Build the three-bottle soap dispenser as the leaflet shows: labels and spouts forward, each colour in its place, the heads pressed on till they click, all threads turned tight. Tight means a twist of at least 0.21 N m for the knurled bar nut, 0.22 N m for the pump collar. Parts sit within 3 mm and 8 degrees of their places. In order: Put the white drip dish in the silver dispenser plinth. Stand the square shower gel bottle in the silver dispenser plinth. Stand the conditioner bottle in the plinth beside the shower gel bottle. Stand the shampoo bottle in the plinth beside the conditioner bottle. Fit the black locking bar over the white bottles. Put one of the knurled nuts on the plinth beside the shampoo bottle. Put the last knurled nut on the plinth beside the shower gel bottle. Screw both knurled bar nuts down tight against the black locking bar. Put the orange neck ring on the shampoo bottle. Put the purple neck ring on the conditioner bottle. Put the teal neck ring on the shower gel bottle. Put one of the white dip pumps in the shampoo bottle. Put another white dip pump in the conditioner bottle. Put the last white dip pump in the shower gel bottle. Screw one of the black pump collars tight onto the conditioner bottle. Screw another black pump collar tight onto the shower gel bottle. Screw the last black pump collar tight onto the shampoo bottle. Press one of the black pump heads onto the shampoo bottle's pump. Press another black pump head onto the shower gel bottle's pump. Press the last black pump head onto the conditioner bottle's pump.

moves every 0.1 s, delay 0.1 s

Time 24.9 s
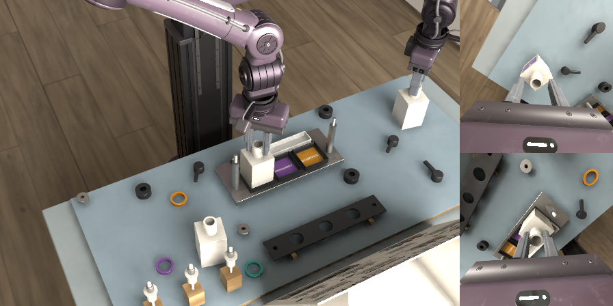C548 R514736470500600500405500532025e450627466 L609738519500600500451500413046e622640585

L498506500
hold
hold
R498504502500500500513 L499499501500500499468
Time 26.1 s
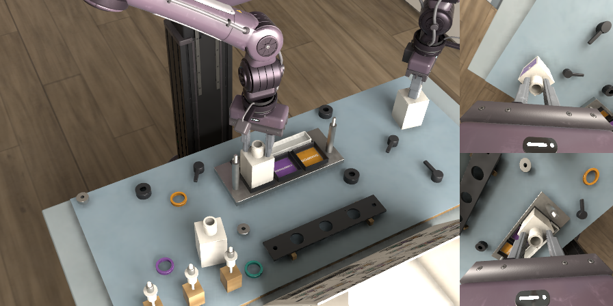C548 R514737470500600500405500532038e450627466 L609741519501600500451500413024e622641585

hold
hold
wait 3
L498499500
hold
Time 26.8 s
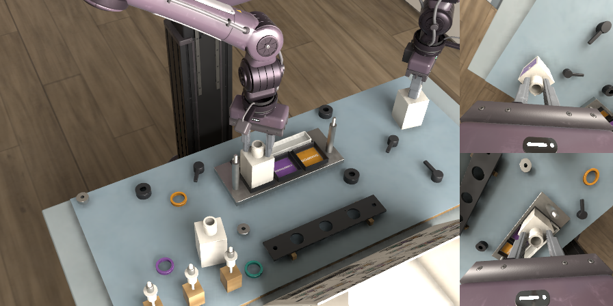C548 R514737470500600500405500532038e450627466 L609741519501600500451500413024e622641585

hold
hold
R497479498500505500500 L494479498500492500500
R494461493500512500500 L488460495500484500500
R486462478500522500500 L478454490500480500500
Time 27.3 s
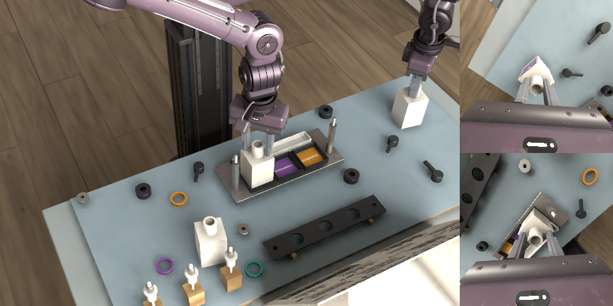C548 R514731469500600500407500537038e446623468 L607735518501600500458500409024e622639585

R478475464500530500505e476493504 L468459486500478500500
R474486454500534500500 L461466480500478500500e492475472
R473493450500535500508 L458472477500478500500e488472466
R473498451500535500500 L456476477500477501500e484472464
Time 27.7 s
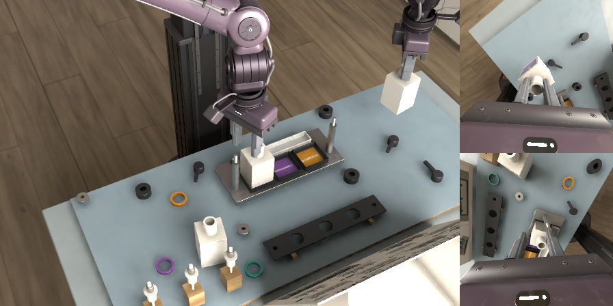C548 R504721453500600500433500575045e436623469 L593719511501600500490500400024e618629575

R473500453500535500500 L455479478500477501500e481474463
R474501454500534500500 L454480479500477500500e477474463
R475504456500532500500 L454482478499477500500e474477464
R481511467499525500500 L454482477499476501500e474484464
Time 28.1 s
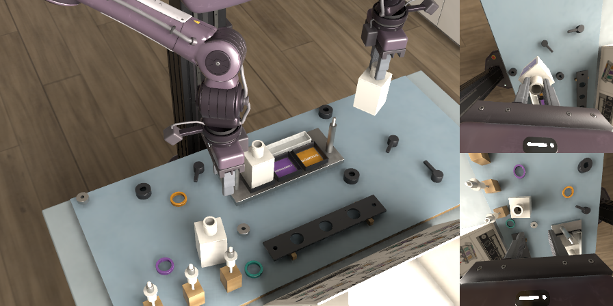C548 R493722431500600500480500598046e432627468 L573710501501600500525500403024e609618559

R488515480499517501500 L454482477500476501500e472485465
R495510491500508501500 L455483477500477501500e467484467
R499503499500502500500 L455485478499477501500e467490468
R500499502 L454492478499477500500e468499466
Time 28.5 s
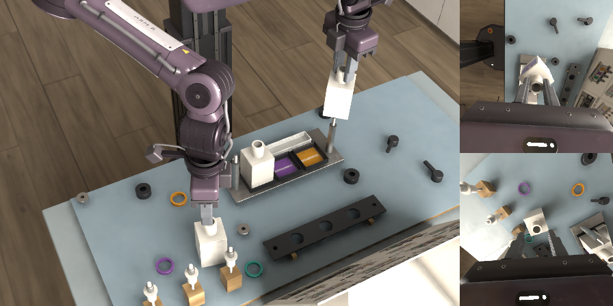C548 R488727423500600501502499600046e433630466 L553702490501600500557500418024e595611545

R500498502499500500500 L454502478500477500500e468507463
L459517480500477501500e471516464
L467531483499478501500
L480541490499479500500
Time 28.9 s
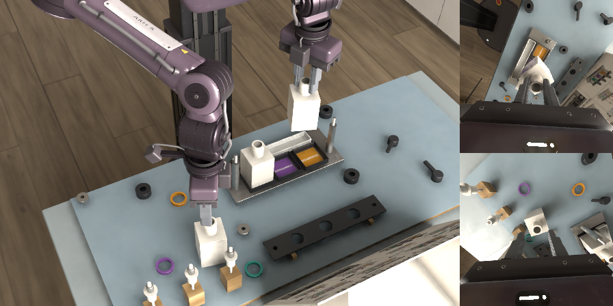C548 R488727423500600500502500600046e433630467 L533706480500600500582500443024e582617530

L490543496499480500500
L497537499499486501500
L500528502500492501500
L501515502500496500500
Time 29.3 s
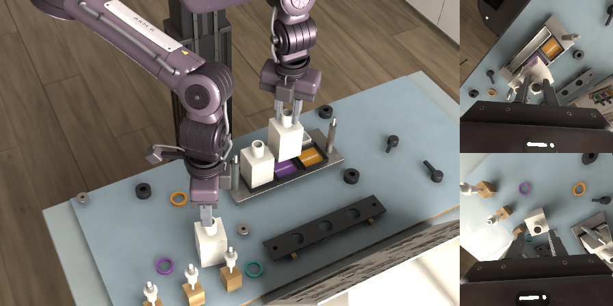C548 R488727423500600500502500600046e433630467 L529724477500600500594500465024e581628524

hold
hold
hold
hold
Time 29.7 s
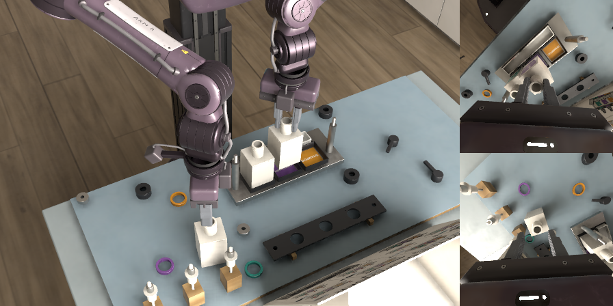C548 R488727423500600500502500600046e433630467 L529726477500600500594500467024e581629523

hold
R501499503 L502499502e498497500
R502499503 L503499503
R502498503
